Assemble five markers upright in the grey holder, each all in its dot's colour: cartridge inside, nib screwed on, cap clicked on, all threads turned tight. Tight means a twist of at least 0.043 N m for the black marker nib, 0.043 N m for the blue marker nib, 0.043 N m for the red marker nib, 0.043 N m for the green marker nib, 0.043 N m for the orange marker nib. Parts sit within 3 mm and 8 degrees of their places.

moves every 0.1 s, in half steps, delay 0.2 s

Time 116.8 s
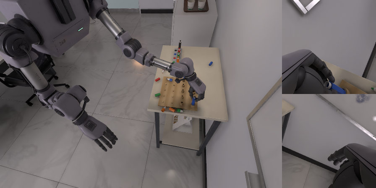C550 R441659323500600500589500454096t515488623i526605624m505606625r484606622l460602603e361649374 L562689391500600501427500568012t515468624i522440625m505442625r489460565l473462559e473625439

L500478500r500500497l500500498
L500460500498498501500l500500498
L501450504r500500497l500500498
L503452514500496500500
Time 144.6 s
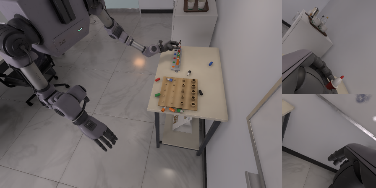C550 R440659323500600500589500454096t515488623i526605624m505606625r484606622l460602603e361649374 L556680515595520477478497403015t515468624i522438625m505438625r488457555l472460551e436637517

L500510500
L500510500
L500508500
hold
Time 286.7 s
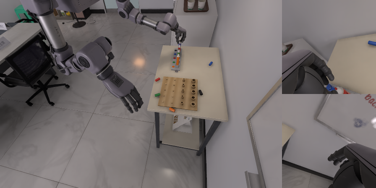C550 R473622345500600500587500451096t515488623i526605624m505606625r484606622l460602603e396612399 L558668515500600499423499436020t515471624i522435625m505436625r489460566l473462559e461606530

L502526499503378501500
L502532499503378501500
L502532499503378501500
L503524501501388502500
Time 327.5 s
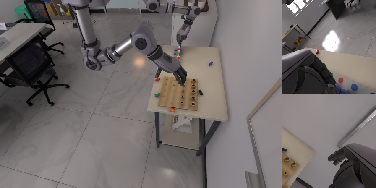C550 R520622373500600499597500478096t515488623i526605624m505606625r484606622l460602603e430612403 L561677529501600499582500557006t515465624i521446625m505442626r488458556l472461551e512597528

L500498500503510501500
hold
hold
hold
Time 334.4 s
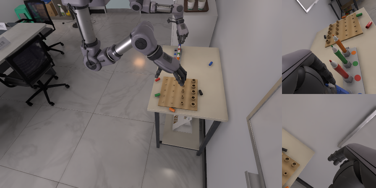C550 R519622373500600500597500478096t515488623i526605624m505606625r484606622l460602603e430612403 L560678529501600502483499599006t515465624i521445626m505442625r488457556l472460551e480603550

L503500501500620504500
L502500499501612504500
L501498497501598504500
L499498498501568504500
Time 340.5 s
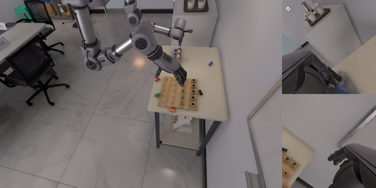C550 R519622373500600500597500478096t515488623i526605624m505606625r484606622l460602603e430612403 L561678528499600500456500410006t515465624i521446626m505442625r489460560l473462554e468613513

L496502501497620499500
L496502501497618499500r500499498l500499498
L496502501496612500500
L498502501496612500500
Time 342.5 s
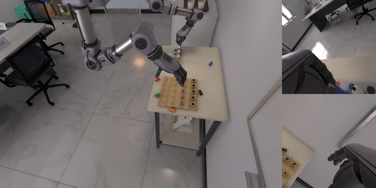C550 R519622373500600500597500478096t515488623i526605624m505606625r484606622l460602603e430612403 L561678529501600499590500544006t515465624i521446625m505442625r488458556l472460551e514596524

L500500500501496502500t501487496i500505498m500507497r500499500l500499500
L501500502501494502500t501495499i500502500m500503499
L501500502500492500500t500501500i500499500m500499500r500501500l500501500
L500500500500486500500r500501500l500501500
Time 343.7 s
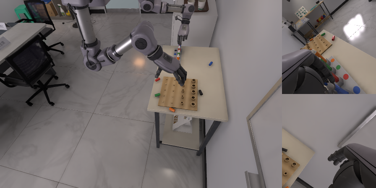C550 R519622373500600500597500478096t515488623i526605624m505606625r484606622l460602603e430612403 L560678530500600502525498597017t515470625i522439625m505436625r488458558l473461553e496602542

L499500496497378497500r500500504l500501503
L499500496499380496500
L499498496499386498500l500500501
L500498496501388497500
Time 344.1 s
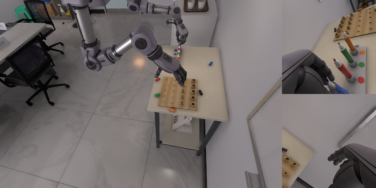C550 R519622373500600500597500478096t515488623i526605624m505606625r484606622l460602603e430612403 L560678529499600501442499582019t515470624i522436626m505436625r489460565l473462558e473604551

L500500496501386497500
L500500496501386497500
L502500495502384499500
L505500496504384499500
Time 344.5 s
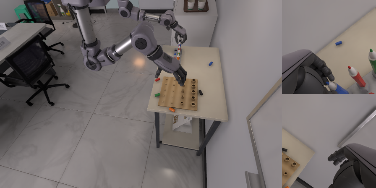C550 R519622373500600500597500478096t515488623i526605624m505606625r484606622l460602603e430612403 L560678529499600499400499504019t515470624i522436626m505436625r489460566l473463559e458611532

L505500496504380499500
L502500499504376499500
L504498500503378501500
L504498500503378501500
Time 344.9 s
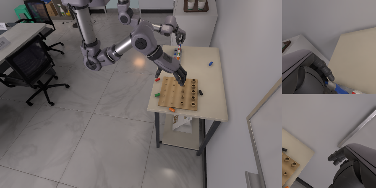C550 R519622373500600500597500478096t515488623i526605624m505606625r484606622l460602603e430612403 L560679528500600499431499427019t515470624i522436626m505436625r489460566l473462559e466613515

L504496500503376501500
L502498499503376501500
L501498502501376504500
L501498502500376504500
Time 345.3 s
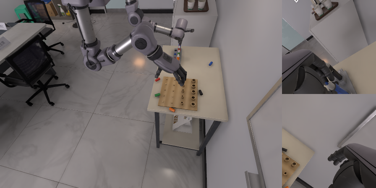C550 R519622373500600500597500478096t515488623i526605624m505606625r484606622l460602603e430612403 L561679528501600499500499400019t515470624i522436626m505436625r489460566l473462559e481611508

L501496504501386504500
L499496503501402502500
L498498501499434503500
L498498501499466503500
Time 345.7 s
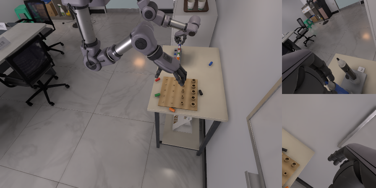C550 R520622373500600500597500478096t515488623i526605624m505606625r484606622l460602603e430612403 L562678529501600501581500442019t515470624i522436626m505436625r489460566l473462559e508601510

hold
hold
hold
hold
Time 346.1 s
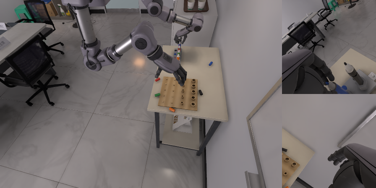C550 R519622373500600500597500478096t515488623i526605624m505606625r484606622l460602603e430612403 L561678529500600500592500462019t515470624i522436626m505436625r489460566l473462559e511599511

L500500500500502500500t500498500i500503500m500502500
L500500500500504500500t500494500i499506500m500505500
L500500500500506500500m500505500
L500500500500506500500t500495500i499506500m500505500
L499500498500508500500t500495500i499506500m500505500
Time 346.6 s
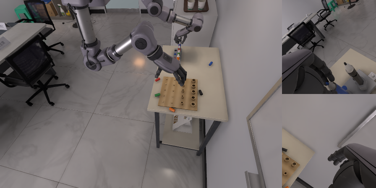C550 R519622373500600500597500478096t515488623i526605624m505606625r484606622l460602603e430612403 L561678529500600500592500460013t515467625i522440626m505439625r489460566l473462559e511599511

L499500498500512500500t501500500i500502500m500505500
L499502498500532500500t501498499i500503499m500501499
L499502498500556500500t501490497i500506498m500503498r500500499
L499502498500586500500t501483494i499509497m500504497r500500497l500500498
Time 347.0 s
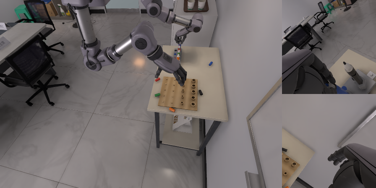C550 R520622373500600500597500478096t515488623i526605624m505606625r484606622l460602603e430612403 L561678529500600500588500452008t515466625i521444626m505444626r489460566l473462559e508601510

L499502498500608500500t501480493i499511496m500507497
L497502497500620500500m500508496r500500497l500500497
L497502497499622498500r500500497
L497502499499622498500l500500498
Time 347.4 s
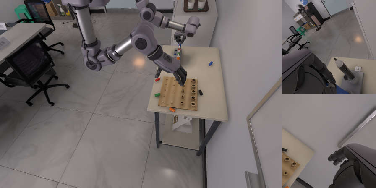C550 R520622373500600500597500478096t515488623i526605624m505606625r484606622l460602603e430612403 L561678528499600499541500409004t515463624i521444626m505443625r489460563l473462558e491608507

L497502499501622497500r500500497l500500498
L496502500501622497500
L496502500499624498500r500499497l500499498
L496502501497622499500
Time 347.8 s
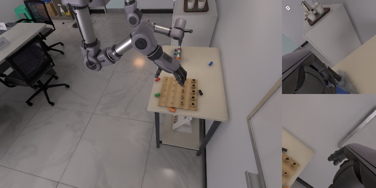C550 R519622373500600500597500478096t515488623i526605624m505606625r484606622l460602603e430612403 L561678528499600500467500406004t515463624i521445626m505444625r489460560l473462555e473612510

L496502501497622499500r500499498l500499498
L496502501497614499500
L497502503497610499500r500499499l500499498
L499502503497608499500
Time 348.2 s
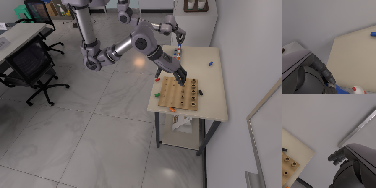C550 R519622373500600500597500478096t515488623i526605624m505606625r484606622l460602603e430612403 L560678528499600501406499466004t515463624i521445626m505444625r488459557l473462553e459612524

L499502503498610501500
L499502503498612501500i499511496r500499499l500499499
L499502503496614501500
L499500503496616501500
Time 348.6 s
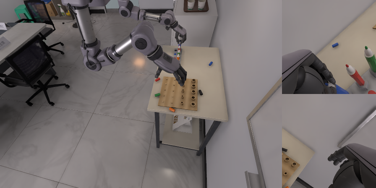C550 R519622373500600500597500478096t515488623i526605624m505606625r484606622l460602603e430612403 L560678529500600502414499552004t516463624i521444626m505444625r488458556l472461551e465606547

L499500503497620503500
L499500503497624503500t497483494i499514495m500505498
L499500503499624503500t495484494i499514494
L498500501499624503500t492486494i499515494
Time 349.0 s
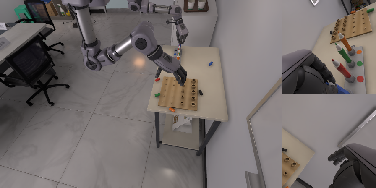C550 R520622373500600500597500478096t515488623i526605624m505606625r484606622l460602603e430612403 L560679529501600501470499595003t519462624i521443626m505445624r488457556l472460551e480604550

L498500501501624502500
L498498501501616502500t488487494i499515494m500501499
L498498501501602502500
L498498501501572502500t486489495i499514495m500497501
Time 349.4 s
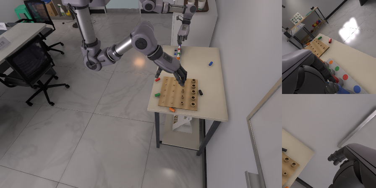C550 R520622373500600499597500478096t515488623i526605624m505606625r484606622l460602603e430612403 L561679529501600500554500584000t523459623i521441627m505449623r488457556l472460551e504600536

L498498501503538501500t493488495m500500499
hold
hold
hold
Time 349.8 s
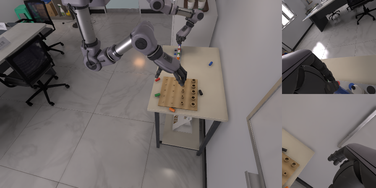C550 R520622373500600500597500478096t515488623i526605624m505606625r484606622l460602603e430612403 L561679529500600500590500544000t526456622i521442626m505453622r488457556l472460551e515596524

L499498503500498500500t494491497i499513496m500497501r500500501l500500501
L500498504500496500500t493499500i500506498m500492502r500501504l500501503
L500498504501494497500t492510502i500497499m500485504r500500507l500501505
L499498503501494497500t492514503i501494499m500483504r500502509l501502507
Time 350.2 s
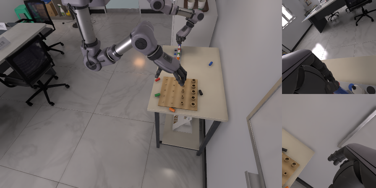C550 R520622373500600500597500478096t515488623i526605624m505606625r484606622l460602603e430612403 L561679529499600499590501544000t526456622i521442627m505453622r488457556l472460551e516595524

L499498503500492500500t490516502i501494498m500482504l501502506
L501500502500486500500t491510500m500489502l500501504
L503494501501468497500t495503500i500499500m500497500
L500490500501446497500t498499500m500501500
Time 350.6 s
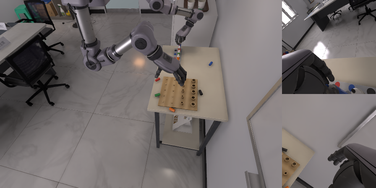C550 R519622373500600500597500478096t515488623i526605624m505606625r484606622l460602603e430612403 L561678529499600500586501550021t517471625i522436625m505435626r489459565l473463559e514596525

L497478503500418500500t501498500
L499466503499394498500
L497462503499386498500m500501500
L494466500497382499500
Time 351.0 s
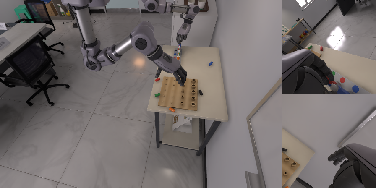C550 R520622373500600500597500478096t515488623i526605624m505606625r484606622l460602603e430612403 L561675529500600501557499582020t515471624i522436625m505435626r489459566l473462559e506599534

L498480501496384500500
L500490506496380500500
L501496513497382499500
L502496516499384496500
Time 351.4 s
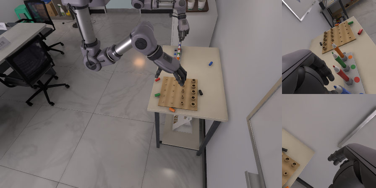C550 R519622373500600500597500478096t515488623i526605624m505606625r484606622l460602603e430612403 L560669530499600501477498597019t515470624i522436625m505436626r489459566l473462559e483601553

L505496519499384496500
L509496522500384496500
L509496524501382497500
L509496522501382497500
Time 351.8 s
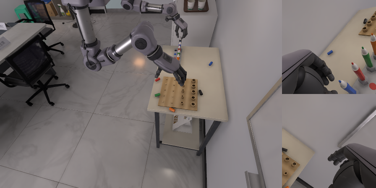C550 R519622373500600500597500478096t515488623i526605624m505606625r484606622l460602603e430612403 L561669535499600500408499539019t515470624i522436625m505436626r489459566l473462559e461604552

L507496523501380497500
L508496520504380499500
L509498518504384499500
L510498513502384499500
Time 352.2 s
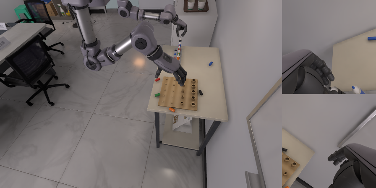C550 R519622373500600500597500478096t515488623i526605624m505606625r484606622l460602603e430612403 L562668539499600499406499466019t515470624i522436625m505436626r489459566l473462559e458609540

L506498509502384499500
L504498505503382501500
L503506503503384501500
L503514503503384501500
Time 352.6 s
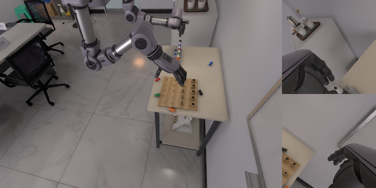C550 R519622373500600500597500478096t515488623i526605624m505606625r484606622l460602603e430612403 L564668542500600499472499404019t515470624i522436625m505436626r489459566l473462559e475612522

L503522501503382501500
L502528499501384502500
L503530501501384502500
L501526504501386502500
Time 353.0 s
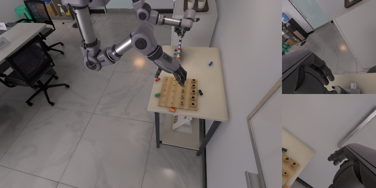C550 R519622373500600500597500478096t515488623i526605624m505606625r484606622l460602603e430612403 L564672542501600500544499410019t515470624i522436625m505436626r489459566l473462559e492608517

L501516504501400502500
L498508501499422503500
L497504499498454501500
L498500501500484500500
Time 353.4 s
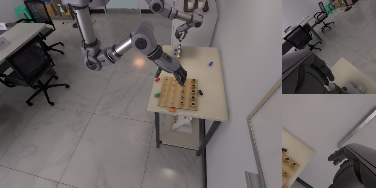C550 R520622373500600500597500478096t515488623i526605624m505606625r484606622l460602603e430612403 L564677543500600501594500465019t515470624i522436625m505436626r489459566l473462559e514597518

hold
hold
Lt500499500i500502500m500502500
L499502498500504500500t500495500i500505500m500505500
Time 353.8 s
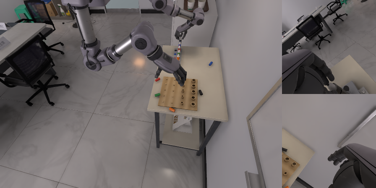C550 R519622373500600500597500478096t515488623i526605624m505606625r484606622l460602603e430612403 L564677543500600500598500478019t515470624i522436625m505436626r489459566l473462559e519593520

L501502497500506500500m500506500
L501500497500506500500i500505500m500506500
L500498500500508500500t500496500i500505500m500506500
L498500501500512500500t500501500i499505500m500506500
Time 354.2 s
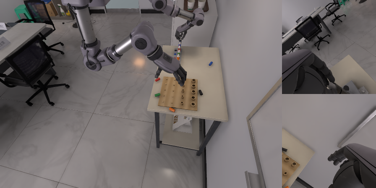C550 R519622373500600500597500478096t515488623i526605624m505606625r484606622l460602603e430612403 L564677542500600500597500475010t515466624i522441625m505442626r489459566l473462559e519594519

L500502500500530500500t500498499i500501499m500502499
L502502499500556500500t501492498i500503499m500503498r500500499l500500499
L499502498500584500500t501485495i500504498m500504497r500500497l500500497
L499502496500606500500t501484495i499506498m500506497
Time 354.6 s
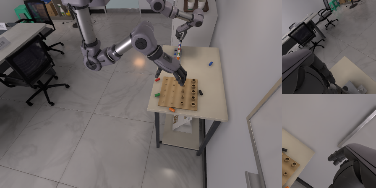C550 R520622373500600500597500478096t515488623i526605624m505606625r484606622l460602603e430612403 L564677543500600500589500454009t515467624i521443625m505444626r489459566l473462559e514597517

L499502498499618498500i499507497m500507496r500500497
L499500498499618498500i499509497m500508496r500500497l500500498
L499500498499620498500l500500498
L499500498501620497500i499508497r500500497l500500498
